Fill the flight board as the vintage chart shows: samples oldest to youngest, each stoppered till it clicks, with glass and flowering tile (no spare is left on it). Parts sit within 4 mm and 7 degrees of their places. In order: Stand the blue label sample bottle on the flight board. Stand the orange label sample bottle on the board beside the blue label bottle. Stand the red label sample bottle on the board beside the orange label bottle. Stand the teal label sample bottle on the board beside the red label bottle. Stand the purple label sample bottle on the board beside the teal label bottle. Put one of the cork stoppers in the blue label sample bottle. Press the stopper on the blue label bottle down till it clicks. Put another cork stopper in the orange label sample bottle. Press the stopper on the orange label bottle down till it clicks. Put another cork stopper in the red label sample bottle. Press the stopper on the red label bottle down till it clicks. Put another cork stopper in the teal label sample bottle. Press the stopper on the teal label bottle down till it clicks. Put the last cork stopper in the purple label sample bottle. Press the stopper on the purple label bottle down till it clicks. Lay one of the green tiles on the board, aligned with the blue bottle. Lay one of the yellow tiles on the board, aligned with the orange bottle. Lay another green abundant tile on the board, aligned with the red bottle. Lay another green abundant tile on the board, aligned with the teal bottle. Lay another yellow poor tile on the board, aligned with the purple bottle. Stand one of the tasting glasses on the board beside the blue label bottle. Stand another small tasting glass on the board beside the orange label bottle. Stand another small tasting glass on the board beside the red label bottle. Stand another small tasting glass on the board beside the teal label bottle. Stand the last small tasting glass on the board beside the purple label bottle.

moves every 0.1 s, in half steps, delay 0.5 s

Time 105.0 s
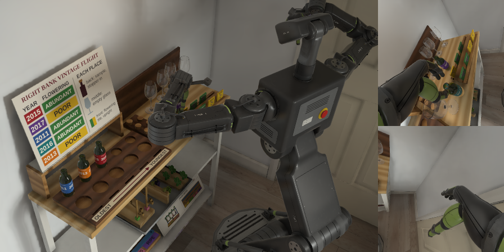C540 R626728687500600500465500594096t515488623i521606624m504606625r487607622l472604602e702717666 L505770613500600503512503401037t515479624i524427625m506427625r490460566l479461559e488721513

L496516500
L498524499
L501530498t500495500i500505500m500505500
L501530498
L501524498t500495500i500505500m500505500
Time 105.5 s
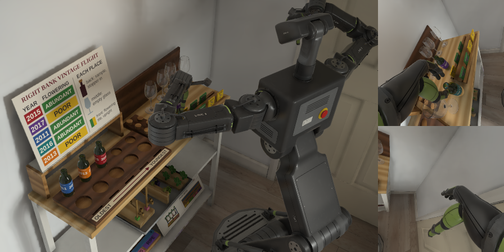C540 R626728687500600500465500594096t515488623i521606624m504606625r487607622l472604602e702717666 L505770612500600503512503401037t515479624i524427625m506427625r490460566l479461559e488721513

L501516498t500495500i500505500m500505500
L501508498t500496500i500505500m500505500
L501502498t500496500i500505500m500505500
Lt500496500i500505500m500505500
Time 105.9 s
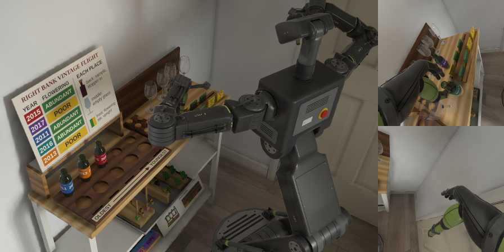C540 R626728687500600500465500593096t515488623i521606624m504606625r487607622l472604602e702717666 L504776613500600502512502401032t515477624i524430625m506430625r490460566l479461559e488722513

Lt500501500i500505500m500501500
Lt500501500i500505500
Lt500496499i499501500m500502499
Lt501490498i499501499m500505499r500500499l500499499
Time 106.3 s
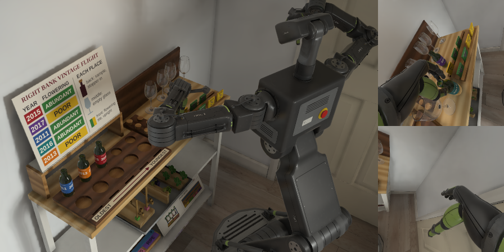C540 R626728687500600500465500594096t515488623i521606624m504606625r487607622l472604602e702717666 L504780613500600503512503401020t515471625i524436625m506436625r490460566l479461559e488723513

Lt501489498i499502499r500500497l501500497
Lt501490497i499504498m500506498l501499497
Lt501490497i499505498r500500497
Lr500500497l500500498
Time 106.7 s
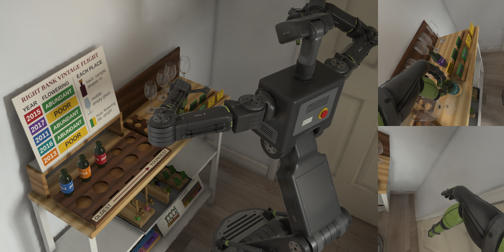C540 R626728687500600500465500594096t515488623i521606624m504606625r487607622l472604602e702717666 L504780613500600503512503401018t515472625i524441626m506437626r490460566l479461559e488723513

L500496500r500500497l500500498
L500482500
L498464499r500500497l500499498
L496444500t500489497m500506497l500499498
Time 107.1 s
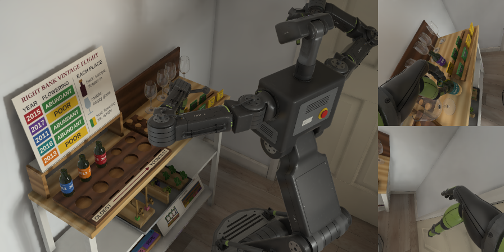C540 R626728687500600500465500594096t515488623i521606624m504606625r487607622l472604602e702717666 L504780612500600503512503401016t515469624i524439625m506438626r490460563l479461557e488723513

L493426501500498500500r500499497l500499498
L489410500t500488497m499507497l500499498
L487400499500498500500t501487496i499506498e501474498
L486394496500498500500t501486496m499508497r499499499l500499499e500470504
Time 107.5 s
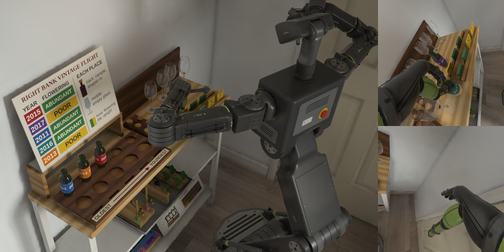C540 R626728687500600500465500594096t515488623i521606624m504606625r487607622l472604602e702717666 L504778613500600503512503401016t515469624i524440625m506438626r490460560l479460554e488722513

L484394496499496502500m500508497
L479404493499494502500r499498499
L472416490499492502500
L457436484501488503500
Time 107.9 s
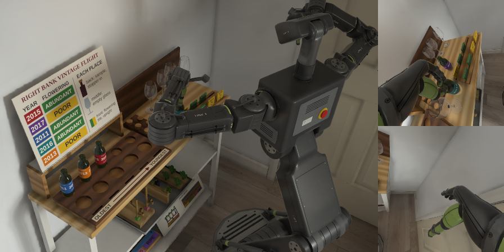C540 R626728687500600500465500594096t515488623i521606624m504606625r487607622l472604602e702717666 L502761613500600503513503401015t515469624i524440625m506438625r491459557l478459552e488718513

L443456476501482503500
L432478467500472504500
L428494461500466506500
L430510460500464506500
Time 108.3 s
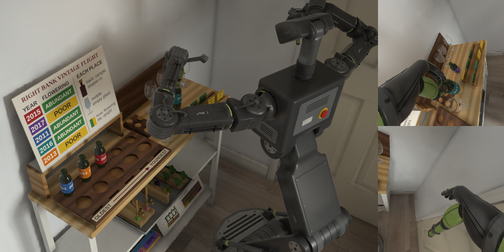C540 R626728687500600500465500593096t515488623i521606624m504606625r487607622l472604602e702716666 L497740612499600503517503401015t515469624i524440625m506438626r490458556l478458551e488713514

L434524461500464506500
L438534461500464506500
L441542460500464506500
L442546458500466506500
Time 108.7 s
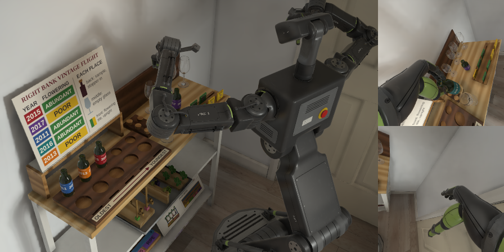C540 R626728687500600500465500593096t515488623i521606624m504606625r487607622l472604602e702717666 L484733606496600503533504406015t515469624i524440625m506438626r490457556l478458551e490714511

L441548455499466508500
L440552453499464508500
L439554450500464506500
L438556446500468506500
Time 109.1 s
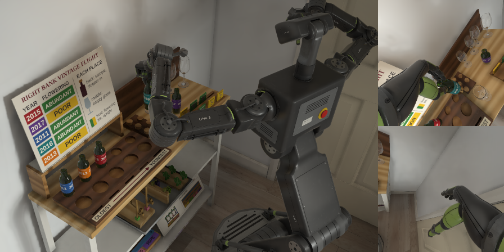C540 R626728687500600500465500594096t515488623i521606624m504606625r487607622l472604602e702717666 L469739598492600501557505418015t515469624i524440625m506438626r490457556l478458551e492718505

L443554444500472506500
L455548448500480504500
L467542456501486503500
L481538468499492502500e511510483
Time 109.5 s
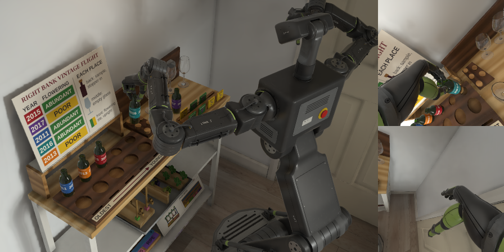C540 R626728687500600500465500594096t515488623i521606624m504606625r487607622l472604602e702717666 L455751589488599498576508436015t515469624i524440625m506438626r490457556l478458551e495722499

L494534478e511510489
L500526489e507506494
L502516496e505500498
L502508501e502500501
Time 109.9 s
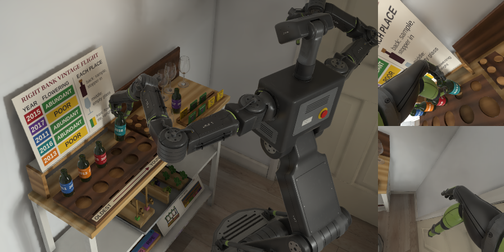C540 R626728686500600500465500593096t515488623i521606624m504606625r487607622l472604602e702716666 L443762577486599496586510451015t515469624i524440625m506438626r490457556l478458551e498723494

Le502500501
hold
hold
hold
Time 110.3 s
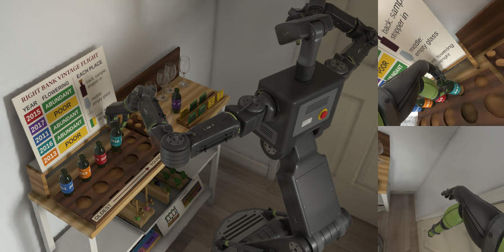C540 R626728686500600500465500593096t515488623i521606624m504606625r487607622l472604602e702717666 L441770573485599495588511453015t515469624i524440625m506438626r490457556l478458551e499725493

hold
hold
L504494502
Lt500487496i499505499m500509496
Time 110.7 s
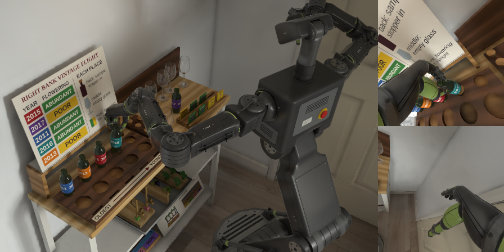C540 R626728686500600500465500593096t515488623i521606624m504606625r487607622l472604602e702717666 L441771573485599495588511453015t515469624i524440625m506438626r490457556l478458551e499725493

hold
hold
L503498499
L502500496
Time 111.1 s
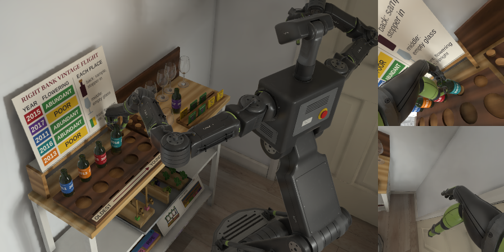C540 R626728686500600500465500594096t515488623i521606624m504606625r487607622l472604602e702717666 L441771573485599495588511453015t515469624i524440625m506438626r490457556l478458551e499725493

L502500496
L501500498
L503500499
L503500499
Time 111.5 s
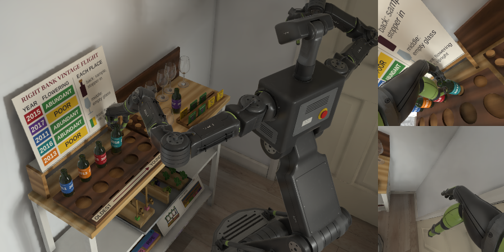C540 R626728686500600500465500594096t515488623i521606624m504606625r487607622l472604602e702717666 L441771574485599495588511453015t515469624i524440625m506438626r490457556l478458551e499725493

L503502499
L504502500
L504502500
L504502500
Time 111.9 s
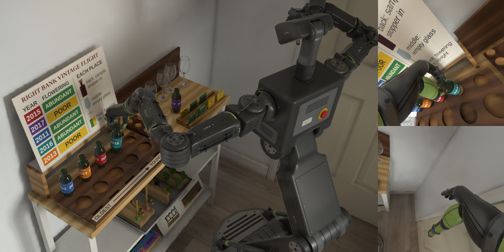C540 R626728686500600500465500594096t515488623i521606624m504606625r487607622l472604602e702717666 L441772573485599495588511453015t515469624i524440625m506438626r490457556l478458551e499725493

L501502498
L498500499
L496498498
L500498500
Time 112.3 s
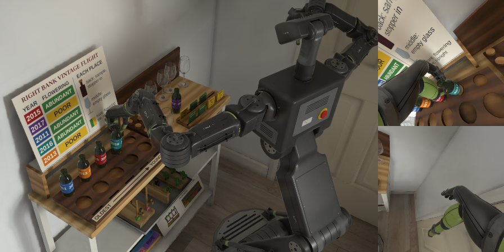C540 R626728686500600500465500594096t515488623i521606624m504606625r487607622l472604602e702717666 L442773573485599495587511453015t515469624i524440625m506438626r490457556l478458551e500725492

L504500500
L510498502
L510498502
L506498500
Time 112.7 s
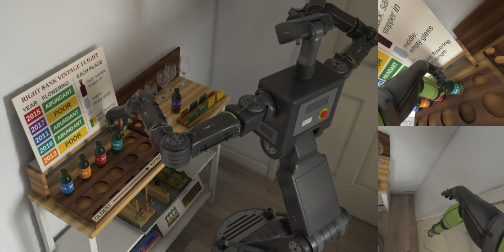C540 R626728686500600500465500593096t515488623i521606624m504606625r487607622l472604602e702717666 L441774573485599495588511453015t515469624i524440625m506438626r490457556l478458551e499725493

L501500498501500498500
L496500498502500494500
L493500497502500494500
L491500496502500494500
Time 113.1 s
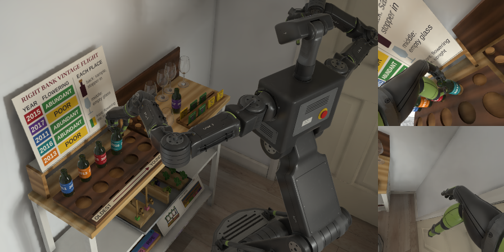C540 R626728686500600500465500594096t515488623i521606624m504606625r487607622l472604602e702717666 L442774573485599495588511453015t515469624i524440625m506438626r490457556l478458551e500725492

L491500496503500493500
L494498498
hold
hold
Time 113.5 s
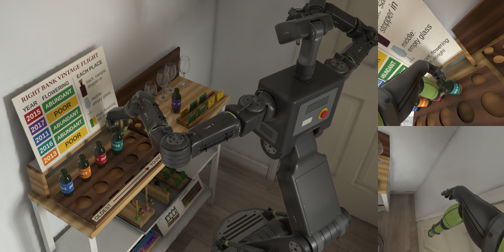C540 R626728686500600500465500593096t515488623i521606624m504606625r487607622l472604602e702717666 L441775573488599496588509453015t515469624i524440625m506438626r490457556l478458551e499725493

hold
hold
L503498499
hold
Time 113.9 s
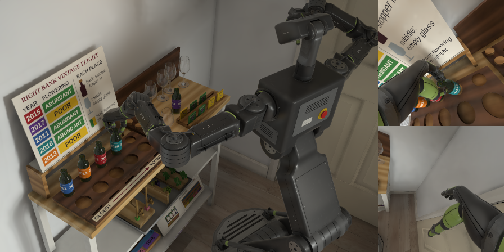C540 R626728686500600500465500593096t515488623i521606624m504606625r487607622l472604602e702717666 L440776573492600498588506453015t515469624i524440625m506438626r490457556l478458551e499725493

hold
Lt501492498i500503499m500506497
Lt500499500i500501500m500501500
Lt500502500i500498500m500498500
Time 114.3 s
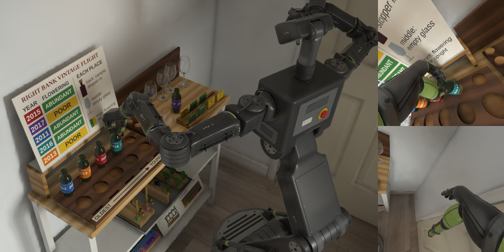C540 R626728686500600500465500594096t515488623i521606624m504606625r487607622l472604602e702717666 L440776573491600498588506453015t515469624i524440625m506438626r490457556l478458551e499725493

Lt500503500i500496500m500496500
Lt500507500i500491500m500492500r500501501l500501501
L503494499i500491500m500493500r501503503l500500503
L503480499t500503500i500495500m500496500r500502506l500501504
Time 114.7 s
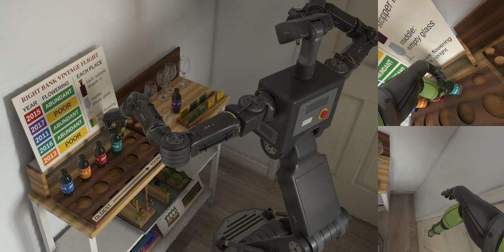C540 R626728686500600500465500594096t515488623i521606624m504606625r487607622l472604602e702717666 L440776573491600498588506453015t515469624i524440625m506438626r490457556l478458551e499725493

L502462501m500500499r500501504l501502506
L504444510r500500503
L507428525t501503500i500497500m500498500r500500502l500500502
L512416538m500497500r500500502l500500502
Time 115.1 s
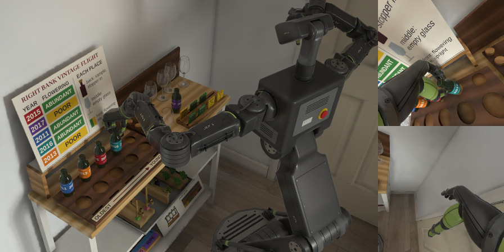C540 R626728686500600500465500594096t515488623i521606624m504606625r487607622l472604602e702717666 L440776573491600497588506453027t514475625i524433626m506431626r490458557l478458551e499725493

L517410546r500500502
L522408555499502497500t500501500r500500502
L526414561r500500502e470468557
L531428570501502498500r500500502l501501501e473464560
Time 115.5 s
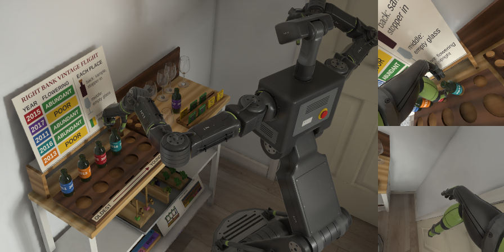C540 R626728686500600500465500594096t515488623i521606624m504606625r487607622l472604602e702717666 L440766574491600498588507453031t514476624i524430625m506430625r490460562l478460558e498724494

L537446576e475462563
L544472581501502498500
L548494583
L552518583503504499500
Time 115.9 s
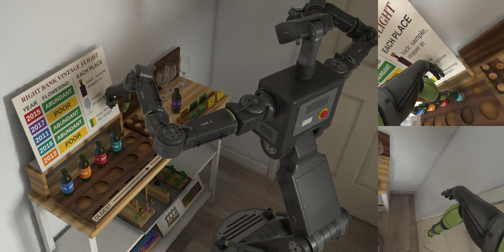C540 R626728686500600500465500593096t515488623i521606624m504606625r487607622l472604602e702716666 L444747585492600497588506452037t515479624i524427626m506427625r490460564l478460559e492719505

L555534580503504499500
L559542577503504499500
L560542575501504498500e491490562
L563544572502504496500
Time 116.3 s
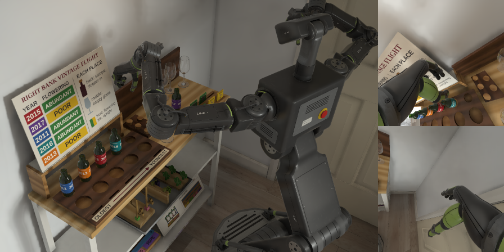C540 R626728687500600500465500594096t515488623i521606624m504606625r487607622l472604602e702717666 L453738602494600498587505451037t515479624i524427626m506427625r490460566l479461560e487712519

L566544569
L570546566503502499500
L571544564503502499500
L572542561503504497500
